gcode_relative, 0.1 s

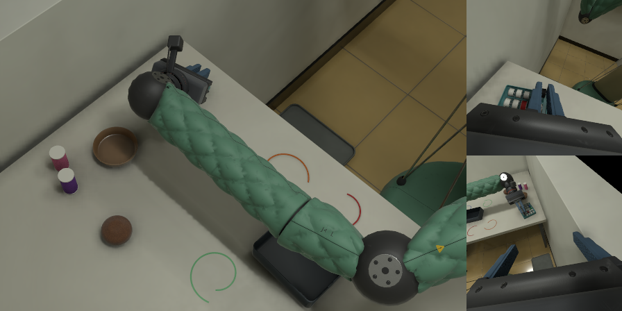R 495 -499 308, 70 30 -64, 45 -89 8, 110. L 754 -235 63, -55 -61 -58, -74 67 0, 11. Camera 924 559 1135, -16 -47 -87, -97 22 5

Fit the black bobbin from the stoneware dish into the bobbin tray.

T1 G91 G1 X-0.4 Y0.0 Z0.1
T2 G91 G1 X-0.1 Y-0.5 Z0.0 A-0.1 B0.2 C-0.1 S8.6
